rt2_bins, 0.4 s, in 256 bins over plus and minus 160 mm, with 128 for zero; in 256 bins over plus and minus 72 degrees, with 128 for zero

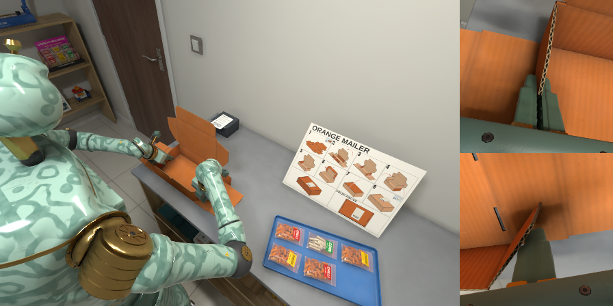R 415 -96 858, -1 18 -98, 0 -98 -18, 0. L 487 202 851, 65 0 -76, 0 -100 0, 3. Base. Camera 62 -488 1657, 56 43 -71, 62 -78 2

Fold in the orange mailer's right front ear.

0 140 172 128 128 140 128 255 128 128 128 128 128 128 255 128 128 128
